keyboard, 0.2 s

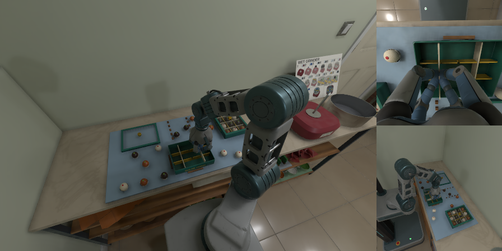R 59 640 445, 0 100 -1, -88 1 48, 4, tips 0 -11 156, 11 0 156, 0 12 157, -11 0 157. Base. Camera 704, 0 73 69, 100 0 0

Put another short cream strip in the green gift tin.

> d1 f5 s1 i1 x4
